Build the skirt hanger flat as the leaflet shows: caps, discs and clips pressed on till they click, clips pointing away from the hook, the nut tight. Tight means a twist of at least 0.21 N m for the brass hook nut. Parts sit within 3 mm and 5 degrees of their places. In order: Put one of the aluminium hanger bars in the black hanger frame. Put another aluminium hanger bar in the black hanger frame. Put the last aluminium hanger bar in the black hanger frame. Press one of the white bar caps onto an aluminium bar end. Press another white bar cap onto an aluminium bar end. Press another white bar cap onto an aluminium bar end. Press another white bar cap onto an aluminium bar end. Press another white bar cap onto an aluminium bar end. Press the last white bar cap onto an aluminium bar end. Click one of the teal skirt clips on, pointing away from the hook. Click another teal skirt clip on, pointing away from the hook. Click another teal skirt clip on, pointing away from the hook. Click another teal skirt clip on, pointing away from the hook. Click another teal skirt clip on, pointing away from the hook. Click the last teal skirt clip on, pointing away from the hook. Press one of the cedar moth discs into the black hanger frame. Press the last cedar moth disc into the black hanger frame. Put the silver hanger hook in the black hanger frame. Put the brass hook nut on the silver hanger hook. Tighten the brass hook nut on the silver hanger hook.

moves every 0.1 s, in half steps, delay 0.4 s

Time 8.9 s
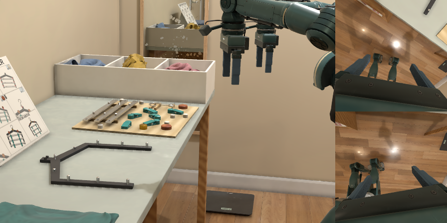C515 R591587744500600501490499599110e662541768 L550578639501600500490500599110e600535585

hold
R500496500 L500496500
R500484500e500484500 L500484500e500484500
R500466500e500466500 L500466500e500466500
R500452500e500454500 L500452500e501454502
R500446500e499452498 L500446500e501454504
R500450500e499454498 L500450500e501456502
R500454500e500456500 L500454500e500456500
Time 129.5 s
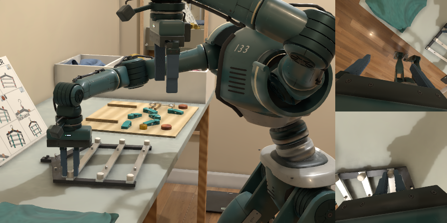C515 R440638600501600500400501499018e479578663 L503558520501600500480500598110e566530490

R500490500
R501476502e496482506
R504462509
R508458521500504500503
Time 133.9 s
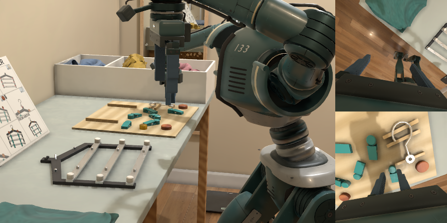C515 R512630786501600501543498590032e570550747 L503558520501600500480500598110e566530490

hold
R500516500
R500534500
R500542500
R500536500
R500520500
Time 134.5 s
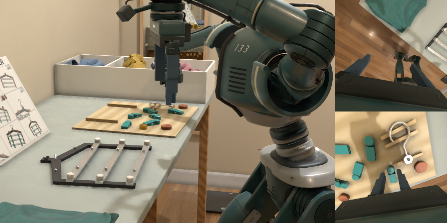C515 R512630786501600501543499590032e570550747 L503558520501600500480500598110e566530490

hold
hold
R500500500500500500482
hold
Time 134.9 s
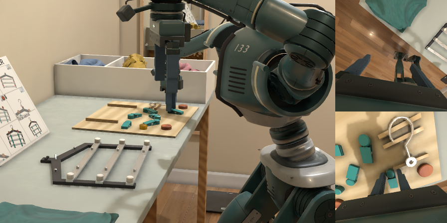C515 R512637786501600501543498590032e568551748 L503558520501600500480500598110e566530490

hold
R497500499
R497498499
R497490499
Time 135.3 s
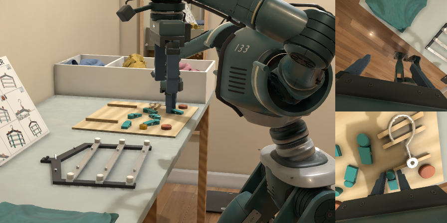C515 R512638786501600501543498590032e568552748 L503558520501600500480500598110e566530490

R497478499
R497462497
R495454491
R491464476
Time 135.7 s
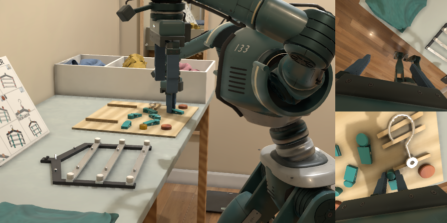C515 R513638786501600501543498590023e568552748 L503558520501600500480500598110e566530490

R482480458500498500500
R470492439500496500500
R462498422500496500500e496502501
R454498406500496500500
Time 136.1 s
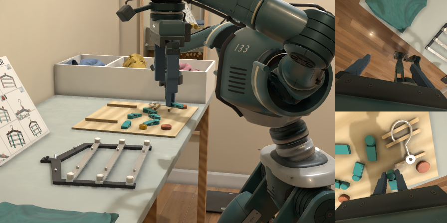C515 R511630785500600502543498590023e570550747 L503558520501600500480500598110e566530490

R451498399500494500500
R450498395499492498500
R450500395499492498500
R450500395500492500500
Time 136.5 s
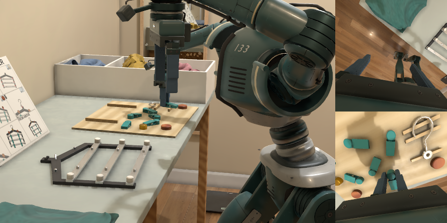C515 R505629771500600502541498591023e570548747 L503558520501600500480500598110e566530490

R450498395498490501500
R448496396498490501500
R448498396500490500500
R448498396500490500500
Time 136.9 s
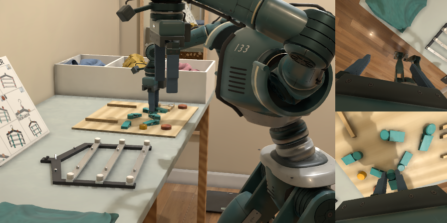C515 R493629749501600502536498593023e564549748 L503558520501600500480500598110e566530490

R450498395498490501500
R448498396498490501500
R448498396500490500500
R446498396500490500500
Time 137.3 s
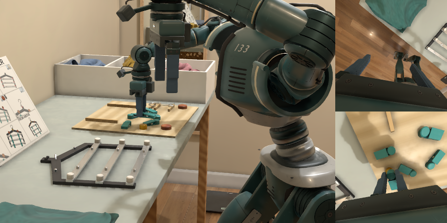C515 R482629728501600502529498596023e552554750 L503558520501600500480500598110e566530490

R448498396498492501500
R448498396498492501500e407534456
R448498396500490500500e405530446
R448498396501492502500e405524435
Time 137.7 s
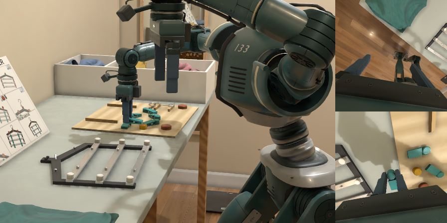C515 R471628706501600501523499597023e534562747 L503558520501600500480500598110e566530490

R450498397501494502500
R454498406500494500500
R459500419498494501500
R468502437498496501500
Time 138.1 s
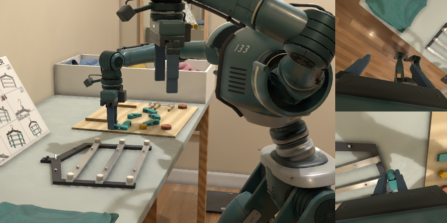C515 R460628684502600500516499599023e514570738 L503558520501600500480500598110e566530490

R476504453
R486508473
R493512488
R499510496
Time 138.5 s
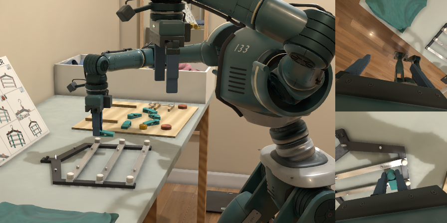C515 R450629666502600500513500599023e498574724 L503558519501600500480500598110e566530490

hold
hold
hold
hold
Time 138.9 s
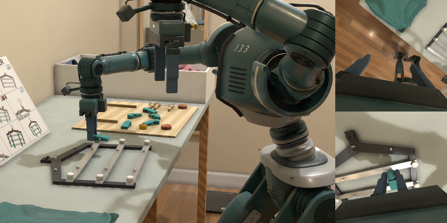C515 R448631661501600500512500599023e493575718 L503558520501600500480500598110e566530490

R500514500
R497526499500502500500
R497530499
R499524498
R500520500
R500518500
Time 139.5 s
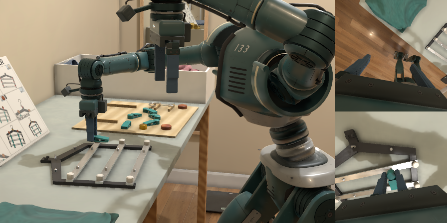C515 R448631660501600500512500599023e493576718 L503558520501600500480500598110e566530490

R500530500
R500542500
R500544500
R500536500
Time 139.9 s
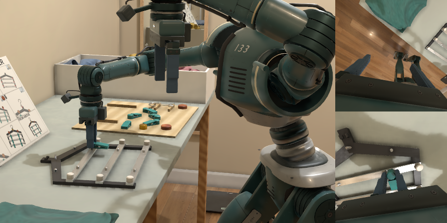C515 R448636660501600500513500599023e493578718 L503558520501600500480500598110e566530490

R500510500
R500500500
R500490500
R500484500
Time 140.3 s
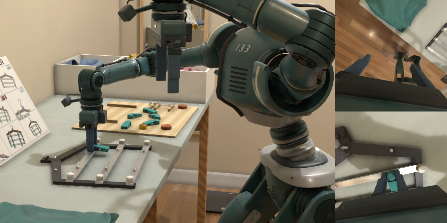C515 R448639660501600500513500599023e494579717 L503558519501600500480500598110e566530489

R500486500
hold
hold
hold
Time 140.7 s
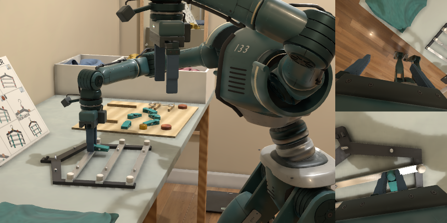C515 R448639660501600500513500599023e494579717 L503558520501600500480500598110e566530490

hold
R500490500
R498480501500498500500
R498474501500496500500
R500478500
R500486500500498500500
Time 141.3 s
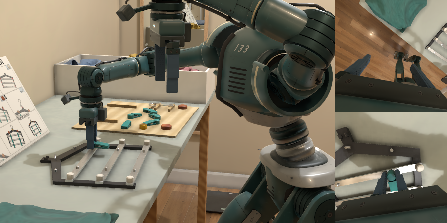C515 R448637660501600500513500599023e494578717 L503558520501600500480500598110e566530490

R500494500
hold
hold
hold
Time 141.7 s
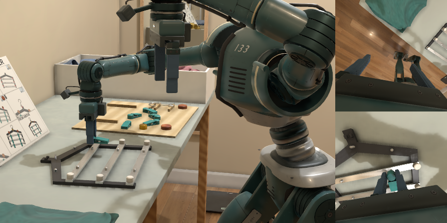C515 R447633660501600500511500599023e493577718 L503558520501600500480500598110e566530490

R500514500e501498502
R498528501500498500500
R499530503
R500526500
R500520500
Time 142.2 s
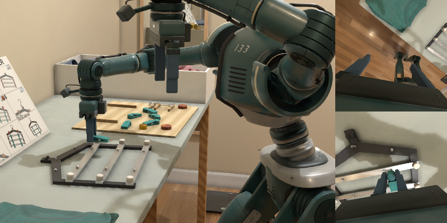C515 R447632660501600500511500599023e493577718 L503558520501600500480500598110e566530490

R499518498
hold
hold
R502504499
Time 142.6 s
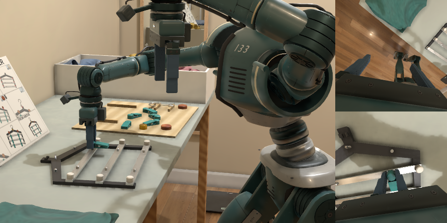C515 R447637661501600500510500600023e493578718 L503558520501600500480500598110e566530490

R502490499
R502476499
R500466500
R500476500
hold
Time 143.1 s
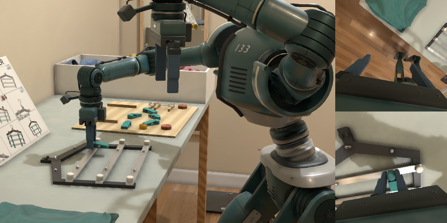C515 R447637661501600500510500600023e493578718 L503558520501600500480500598110e566530490

R500500500
hold
hold
R500514500
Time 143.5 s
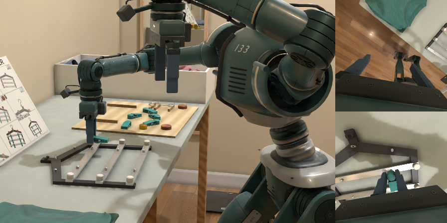C515 R447632660501600500510500600023e493576718 L503558519501600500480500598110e566530490

R500526500
R500530500
R498524501
R500520500
R500518500
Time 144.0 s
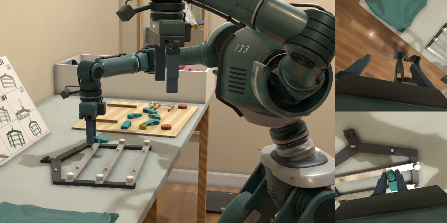C515 R447633660501600500510500600023e493576718 L503558520501600500480500598110e566530490

hold
hold
R501504502
R501490502
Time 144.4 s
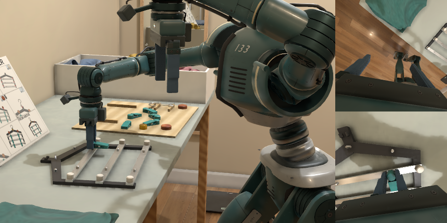C515 R447637660501600500510500600023e493578717 L503558519501600500480500598110e566530490

R498474501
R500464500
R500476500
hold
hold
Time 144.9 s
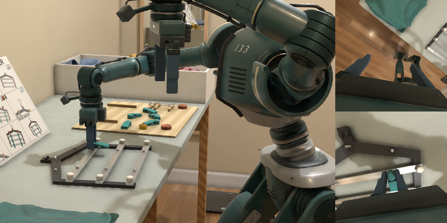C515 R447637660501600500510500600023e493578718 L503558519501600500480500598110e566530490

hold
hold
R500514500
R500526500
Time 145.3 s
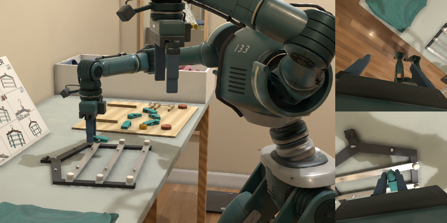C515 R447632661501600500510500600023e493577718 L503558520501600500480500598110e566530490

R500530500e499504498
R500524500
R500518500
R500518500
hold
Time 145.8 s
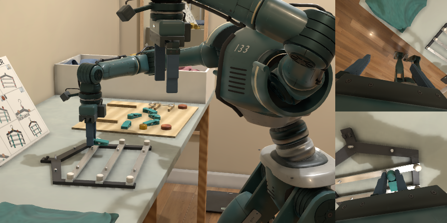C515 R447635661501600500510500600023e493578718 L503558520501600500480500598110e566530490

hold
hold
R500504500
R500490500
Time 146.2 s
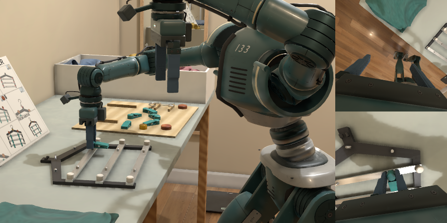C515 R447637661501600500510500600023e493578718 L503558520501600500480500598110e566530490

R500476500
R502466499
R500476500
R500492500
hold
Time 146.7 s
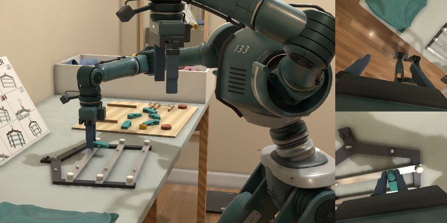C515 R447637660501600500510500600023e493578718 L503558520501600500480500598110e566530490

hold
hold
R500514500
R500526500
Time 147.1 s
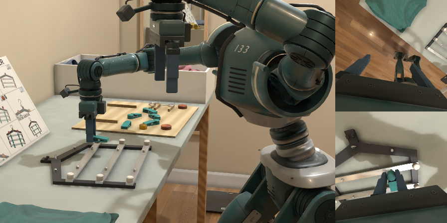C515 R447632660501600500510500600023e493576718 L503558520501600500480500598110e566530490

R500530500
R500524500
R500520500
R500518500
hold
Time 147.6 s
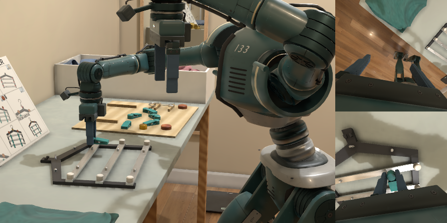C515 R447635660501600500510500600023e493577718 L503558520501600500480500598110e566530490

hold
R501504502
R501490502
R498474501
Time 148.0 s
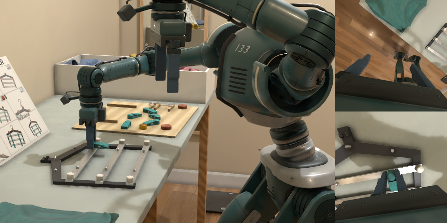C515 R447637660501600500510500600023e493578717 L503558519501600500480500598110e566530490

R500464500
R500476500
hold
hold
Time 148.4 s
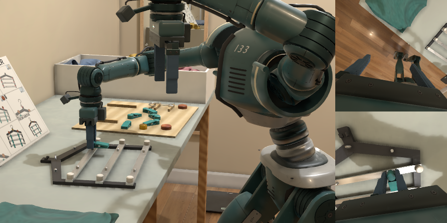C515 R447636661501600500510500600023e493578718 L503558520501600500480500598110e566530490

hold
hold
R500514500
R500526500
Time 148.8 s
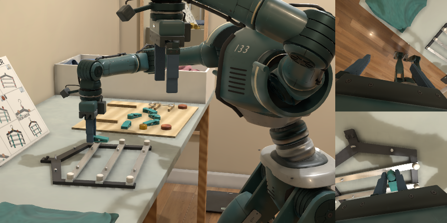C515 R447632661501600500510500600023e493576718 L503558520501600500480500598110e566530490

R500530500
R500524500
R500520500
R500518500
hold
R500520500
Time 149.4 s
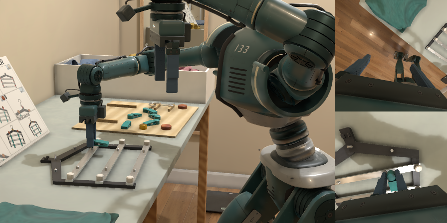C515 R447635661501600500510500600023e493578718 L503558520501600500480500598110e566530490

hold
hold
R500506500e497494499
R500490500
R500476500
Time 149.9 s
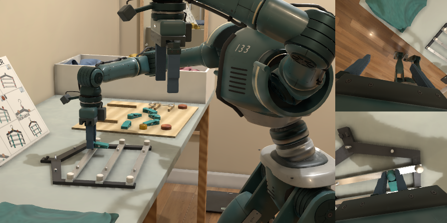C515 R447637661501600500510500600023e493579717 L503558519501600500480500598110e566530490

R502466499
R500476500
hold
hold
hold
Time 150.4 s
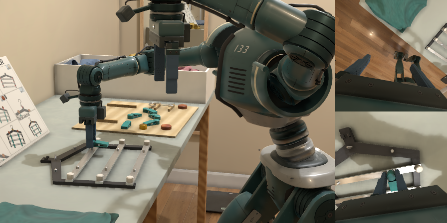C515 R447635660501600500510500600023e493577718 L503558519501600500480500598110e566530490

hold
R500514500
R500526500
R501530502
R500524500
